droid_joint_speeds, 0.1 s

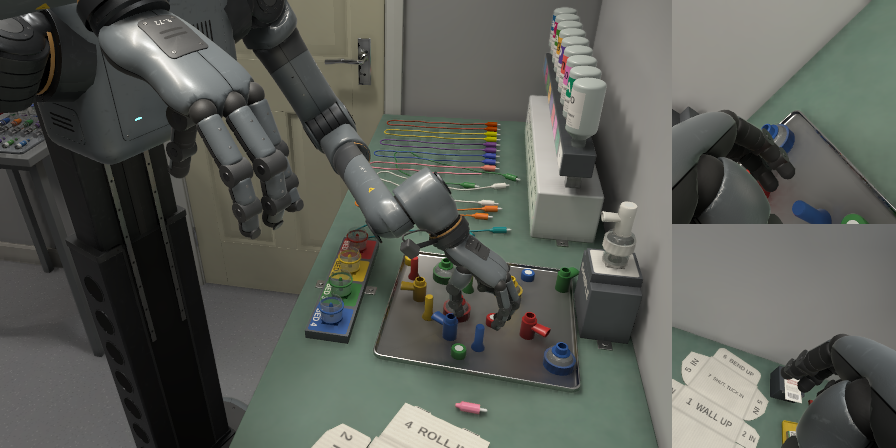R joints 60 98 -34 132 85 -77 56, 517 -253 506, 0 0 -100, 100 0 0, 96, tips 17 -13 122, 29 106 123, 6 107 125, -18 107 121. L joints 10 26 -35 98 -3 -70 58, 565 186 78, 0 0 -100, -97 -26 0, 46, tips 16 -16 124, 26 -78 125, 6 -78 125, -13 -40 67. Torso joints 828. Base. Camera 851 -529 729, -53 66 -53, 79 61 -4

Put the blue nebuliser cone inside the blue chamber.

[0.01, -0.03, -0.01, -0.02, -0.02, -0.02, 0.00, 0.00, 0.000, 0.000, 0.000, 0.000, 0.000, 0.000, 0.000, 0.000, 0.000, 0.000, 0.000, 0.000, 0.02, 0.00, 0.00, -0.03, 0.02, 0.01, -0.01, 0.52, 0.000, 0.000, 0.000, 0.000, 0.000, 0.000, 0.000, 0.000, 0.000, 0.000, 0.000, 0.000, 0.000, 0.000, 0.000, 0.00]
